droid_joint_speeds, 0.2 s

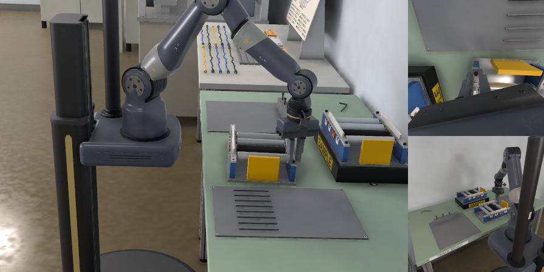R joints 26 44 80 0 57 49, 506 -214 76, 0 0 -100, -96 -27 0, 15. Torso joints 523. Base. Camera 184 -1636 756, 4 92 -40, 100 -3 4

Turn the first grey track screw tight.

[0.00, -0.01, 0.01, 0.00, -0.01, -2.19, 0.86, 0.000, 0.000, 0.000, 0.00]
